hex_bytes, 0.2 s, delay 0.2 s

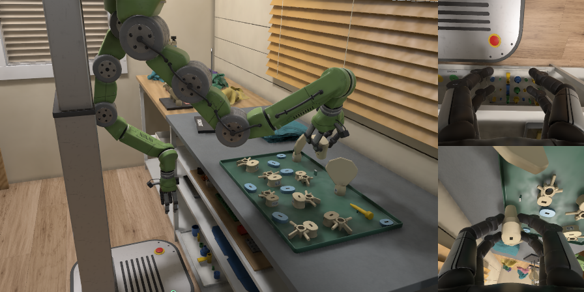R 338 442 1094, 6 88 47, -91 25 -34, 18, tips 19 -17 145, 18 18 145, -18 21 146, -18 -21 146. L -209 883 1407, 0 100 0, -35 0 94, 59, tips 18 38 146, 18 -38 147, -18 -38 146, -18 38 147. Base. Camera 1320, 1 39 92, 100 -2 0

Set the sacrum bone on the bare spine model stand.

5ED88E7429297E876EF7C800800800800800800800800800800800800800800800800800800872800800800800800800800800800800800800800800800
